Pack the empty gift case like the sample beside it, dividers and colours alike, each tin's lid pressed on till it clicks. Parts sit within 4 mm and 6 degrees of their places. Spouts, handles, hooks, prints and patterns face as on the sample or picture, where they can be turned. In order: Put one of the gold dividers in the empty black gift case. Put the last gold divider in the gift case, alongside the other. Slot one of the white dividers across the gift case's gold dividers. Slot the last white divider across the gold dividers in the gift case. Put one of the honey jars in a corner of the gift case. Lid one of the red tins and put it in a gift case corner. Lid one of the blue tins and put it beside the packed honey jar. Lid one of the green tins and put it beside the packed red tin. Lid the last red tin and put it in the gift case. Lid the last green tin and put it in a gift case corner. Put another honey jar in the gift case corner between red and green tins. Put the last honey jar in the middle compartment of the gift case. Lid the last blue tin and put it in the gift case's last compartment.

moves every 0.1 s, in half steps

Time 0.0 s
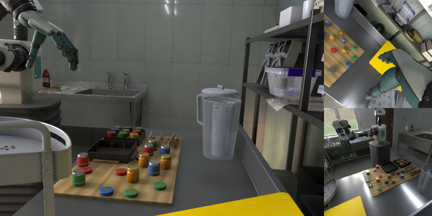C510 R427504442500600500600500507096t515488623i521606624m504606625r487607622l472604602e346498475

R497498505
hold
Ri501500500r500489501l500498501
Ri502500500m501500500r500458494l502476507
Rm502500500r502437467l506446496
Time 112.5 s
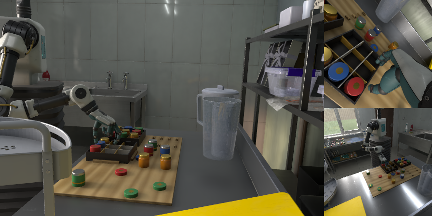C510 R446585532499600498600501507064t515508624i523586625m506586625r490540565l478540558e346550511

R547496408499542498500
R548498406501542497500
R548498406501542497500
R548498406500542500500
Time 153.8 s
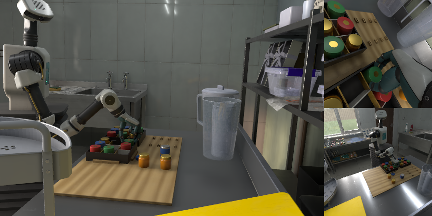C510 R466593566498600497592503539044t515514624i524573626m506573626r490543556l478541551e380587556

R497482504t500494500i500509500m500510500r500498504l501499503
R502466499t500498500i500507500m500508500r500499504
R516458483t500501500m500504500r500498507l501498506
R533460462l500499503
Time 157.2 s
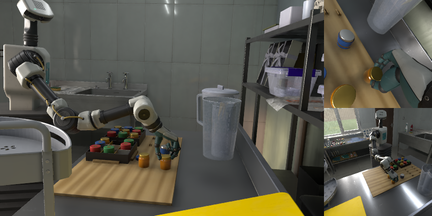C510 R509595520501600500591499540034t515521624i523570625m506570625r490540564l479539558e410562523

Rr500500497
Rt501520495i499489497r500500497l501501498
Rr500500497l500500498
R496494502r500500497l500500498
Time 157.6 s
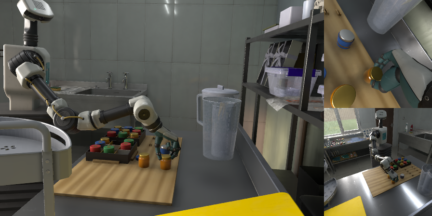C510 R509595520501600500591499540034t514521624i524570625m507570625r490540561l479540555e410562523

hold
Rt503520495m499491497r500501497l500501498
hold
hold
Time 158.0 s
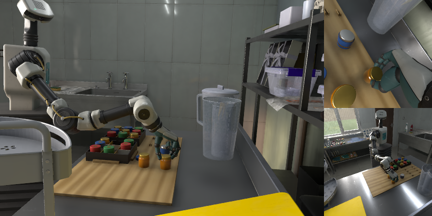C510 R508595521501600500591499540034t515521624i524570625m506570625r490541558l479540552e410562523

R496478502r499501498l500501499
R493458503
R479434508500498500500
R460422515500496500500
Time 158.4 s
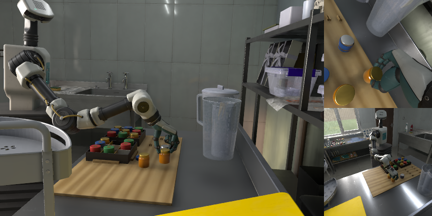C510 R506586521501600500591499541034t515521624i524570625m506570625r490542556l478541552e410561522

R434424523500494500500
R411436532500492500500
R396456537501488502500
R389474541501488502500
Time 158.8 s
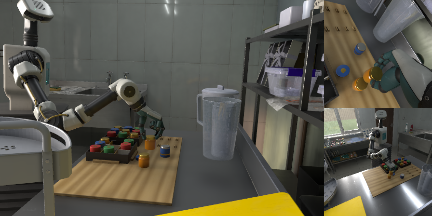C510 R489576527501600500589499547034t515521624i524570625m506570625r490542556l478541552e399564511

R386488540501488502500
R387496542501488502500
R395506540501488502500
R408518536501488502500
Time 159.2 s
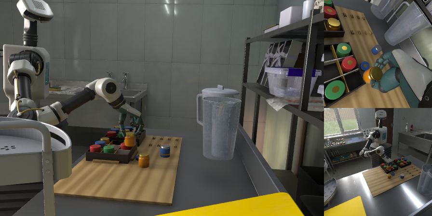C510 R471576533501600499585499552034t515521624i524570625m506570625r490542556l478541552e382558493

R437528526
R463532516
R486522509
R495508504501498502500
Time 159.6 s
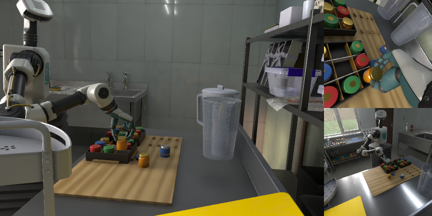C510 R461582537500600500583500555034t515521624i524570625m506570625r490542556l478541552e373553486

hold
hold
hold
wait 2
R502498504
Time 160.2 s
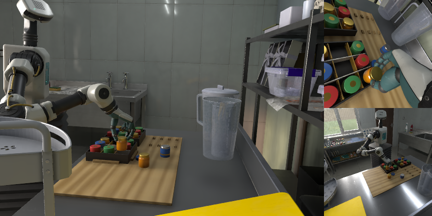C510 R461582537500600500583500556034t515521624i524570625m506570625r490542556l478541552e373553486

hold
hold
hold
R499514503501500497500
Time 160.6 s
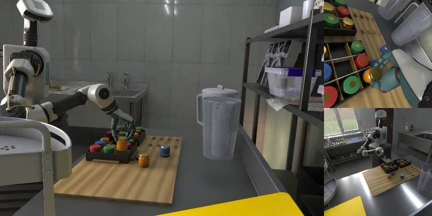C510 R462582537500600500583500556034t515521624i524570625m506570625r490542556l478541552e374554487

R502532504
R499546503501500497500
R500546504
R499536503
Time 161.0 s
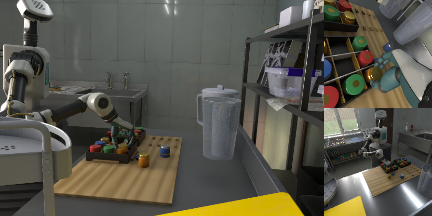C510 R462591537502600501583498556034t515521624i524570625m506570625r490542556l478541552e371561491

R499524503
R500510500
hold
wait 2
R499498503500502500500t501510498i499494499m500496499r500501500
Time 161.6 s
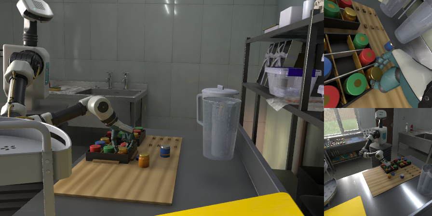C510 R462594537502600501583498556034t515521624i524570625m506570625r490542556l478541552e370564493

Rt501500500i500499500m500499500r500500499
Rt500498500i500502500m500502500r500499500
R499496503t500496500i500504500m500504500r500499500
R499484503t500492500i500510500m500510500r500499502l500499502
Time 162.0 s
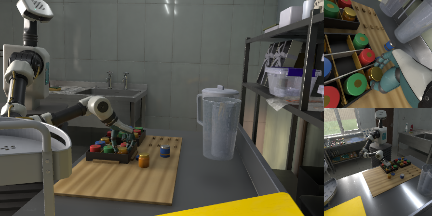C510 R462594537501600501583498555041t515518624i524573625m506574625r490541556l478541552e370564493

R503468501500498500500r500499504l500499504
R518454491t500496500m500505500l500499503
R538454482r500500506l501498503
R566466466498502501500t500501500l501498503
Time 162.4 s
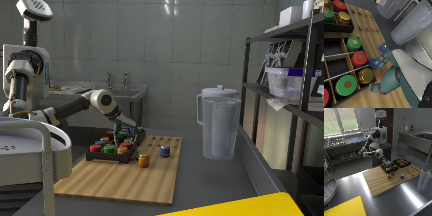C510 R467586534502600501583498556054t515512624i524581625m506581625r490540563l478539556e374560491

R586482456r500500504
R587498455r500500502l501500502
R578508460r500500502
R553518472498500501500
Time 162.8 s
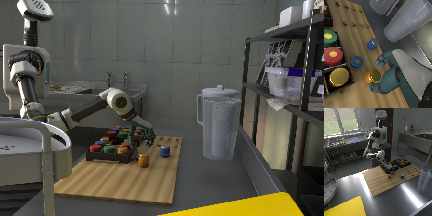C510 R483586526500600501583499555053t515513624i524581625m506581625r490540566l479538559e388564501

R532520482l500501501
R513514494
hold
hold
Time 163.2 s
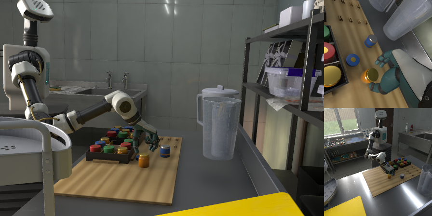C510 R486589524500600500583500555053t515513624i524581625m506581625r490540566l479539559e391565505

hold
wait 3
R496496500
hold
hold
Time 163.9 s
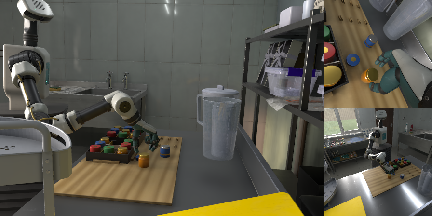C510 R486589524500600500583500555053t515513624i524581625m506581625r490540566l479539559e391565505

hold
R498508501500498500500t500505500i500495500m500495500
R498520501
R499526503t500505500i500495500m500495500
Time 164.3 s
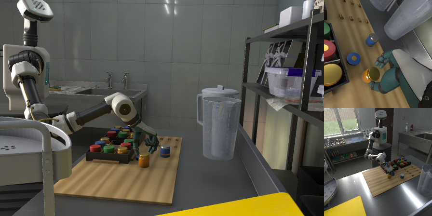C510 R486592524500600500583500556044t515517624i524576625m506576625r490540566l479539559e391566505

R499520503t500504500i500495500m500495500
R498510501t500504500i500495500m500495500
Rt500504500i500495500m500495500
Rt500504500i500494500m500495500
Ri499498499m500498499r500500499
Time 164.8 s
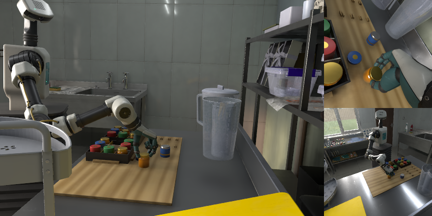C510 R486595524500600500583500556036t515520624i524571626m506571626r490540566l479539559e390567506

Rt501512498i499495499m500496498r500500497l500500498
Rt502520495i499492498m500493497
Ri499491498m500492497r500500497l501500497
Rt502520495i499488497m500489497r500500497
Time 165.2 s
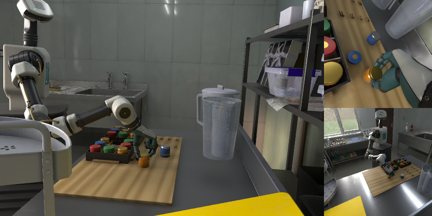C510 R486595524500600500583500556034t515522624i524571625m506571625r490540563l479539557e390567506

Rr500500497l501501498
R497488504r500500497l500500498
R497472504r500500497l500500498
R490450507
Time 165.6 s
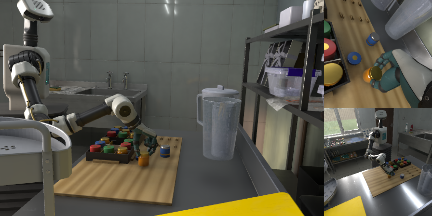C510 R486592524500600500583500556033t515522624i525570625m506570625r490540559l479540554e390566506

R479428517500498500500r500501497l500501498
R458422533500494500500
R437426548500492500500
R421444561500490500500r500501499l500501499
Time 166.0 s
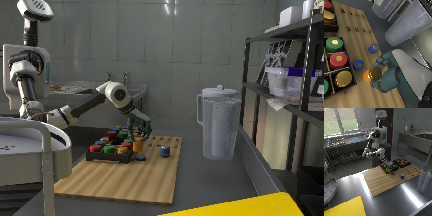C510 R477578531501600499581500559033t515522624i525570625m506570625r490541557l478541552e388562499

R412464570500488500500
R407482574501486502500
R408492576501488502500r499501499
R412502571503488501500
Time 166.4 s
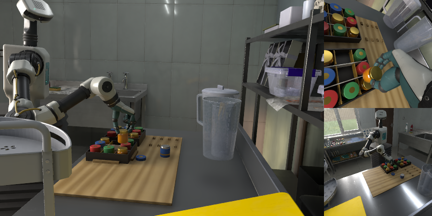C510 R460575544501600499576500565033t515522624i525570625m506570625r490542556l478542551e379559492

R420512565503490501500
R439522549500492500500
R463530534500494500500
R484528517
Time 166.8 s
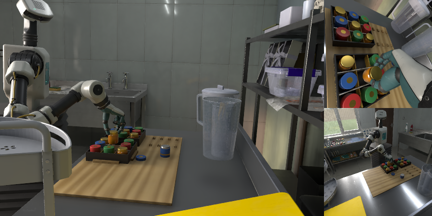C510 R449580553501600500572499569033t515522624i525570625m506570625r490542556l478542551e372565495

R495514507
hold
hold
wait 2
R500496504
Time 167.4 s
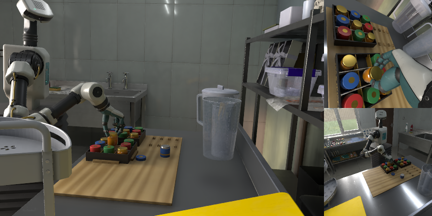C510 R449582553501600500572500569033t515522624i525570625m506570625r490542556l478542551e371567496

hold
R502498504
R502498504
hold
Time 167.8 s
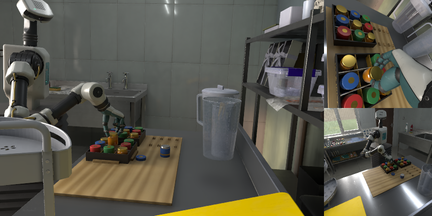C510 R449582553501600500572500569033t515522624i525570625m506570625r490542556l478542551e371568497

hold
R498514505
R498532505497500499500
R499546503
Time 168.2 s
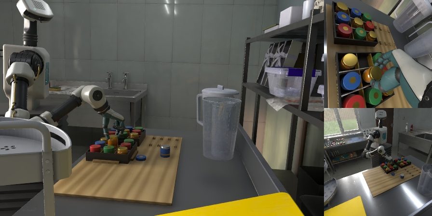C510 R449586553501600499572500569033t515522624i525570625m506570625r490542556l478542551e370571501

R499546503
R499536503
R499524503
R501508502
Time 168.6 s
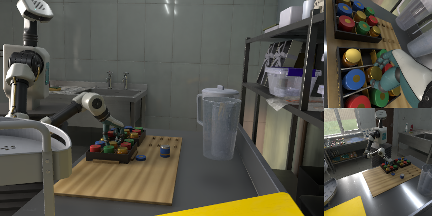C510 R449593553501600499572500569033t515522624i525570625m506570625r490542556l478542551e366576506

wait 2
R499498503t501510498i499495499m500495498
R499498503500502500500t500499500i500499500m500499500
Rt500498500i500502500m500502500
R499496503500500500500t500497500i500504500m500504500
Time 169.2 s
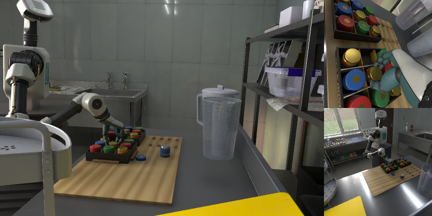C510 R449593553501600499573500569038t515519624i525572625m506572625r490542556l478542551e366577507

R499482503t500491500i500511500m500511500r500499502l500499502
R504464500499496498500t500486500i500514500m500514500r501497503l500498504
R530454492500490500500t500490500i499510500r500499506l500499503
R561456484500482500500t500496500r500500504l501498503
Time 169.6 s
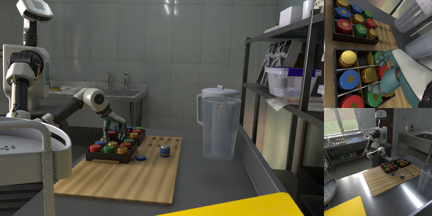C510 R452587552501600499569500572063t515507624i524586625m506586625r490540561l478540555e370573503

R592470473501472502500m500501500r500500503l501498503
R610486469501466502500r500500502l501499503
R611500468501466502500r500500502
R600508472500470500500r500500502
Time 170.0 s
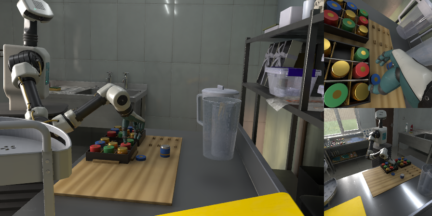C510 R473586546500600500552500585064t515507624i524586625m506586625r490540564l479538558e389570510

R571516481500478500500r500500502l500500501
R543522488500486500500r500500502
R518516496499492498500l500501501
hold
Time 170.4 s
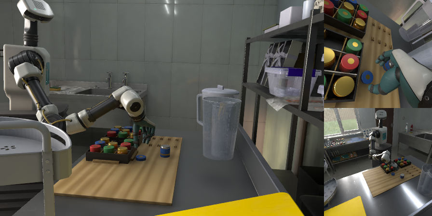C510 R482589543500600500544500590064t515507624i524586625m506586625r490540566l478539559e399568517

hold
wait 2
R498496501
R497496499
hold
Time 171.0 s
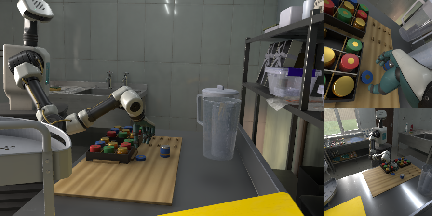C510 R482589543500600500544500590064t515507624i524586625m506586625r490540566l478539559e399568518

hold
hold
R497516499t500505500i500495500m500495500
R497536499
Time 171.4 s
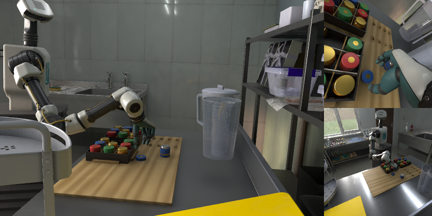C510 R481592543500600500544500590058t515510624i524583625m506583625r490540566l478539559e399568517

R497554499t500505500i500495500m500495500
R498558501t500504500i500495500m500495500
R498550501t500504500i500495500m500495500
R496536502t500504500i500495500m500495500
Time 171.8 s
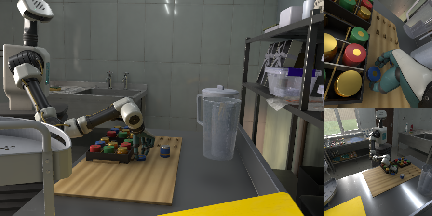C510 R481602543500600500544500590047t515515624i524577625m506577625r490540566l478539559e396571520

R496516502t500504500i500495500m500495500
Rt500504500i500495500m500495500
Rt500499500i500495500m500495500
Rt500503500i500499500m500499500
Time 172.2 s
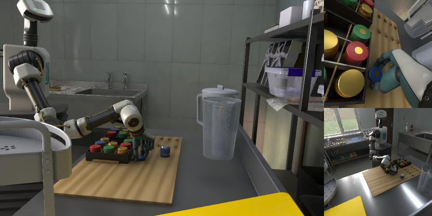C510 R481604543500600500544500590042t515515625i524572626m506572626r490540566l478539559e396572520

Rt501510499i500498499m500498499r500500498l501500498
Rt501516498i499496499m500496499r500500497
Ri499494499m500494498r500500497l501500497
Rt501514498i499492499m500492498r500500497
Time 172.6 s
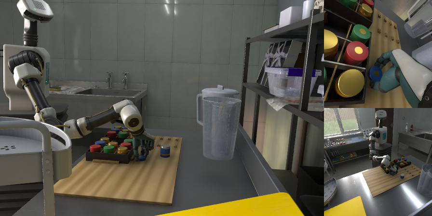C510 R481604543500600500544500590040t515518625i524573625m506573625r490540563l479539557e396572520

Rr500500497l500500498
Rr500500497l500500498
Rr500500497l500500498
R498488501
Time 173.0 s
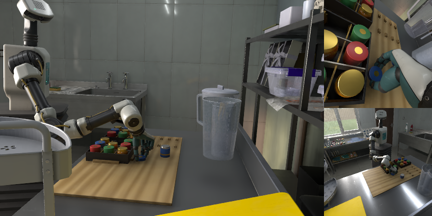C510 R481604543500600500544500590040t515518625i524573626m506573625r490540560l479540554e396572520

R498474501t501515497r500501497l500501498
R498452501
R498432501
R512422510500504500500r499501499l500501499
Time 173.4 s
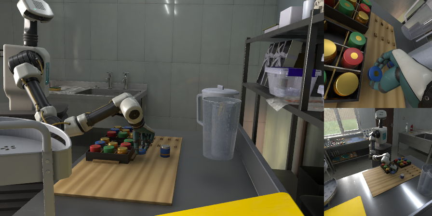C510 R481596543500600500544500590039t515518624i524572626m506573625r490541557l479541552e397570518

R536422520500508500500
R563438534500512500500
R585464543500516500500r500502499l500501499
R590488548500518500500
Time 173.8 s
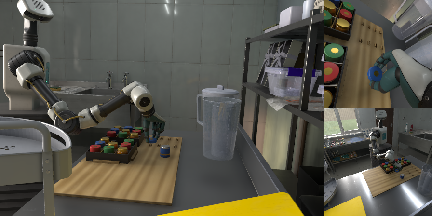C510 R495585549500600500552500585039t515518624i524572626m506573625r490542556l478542551e409565528

R584502544500516500500
R566510535499514498500
R544518523499510498500
R524518513
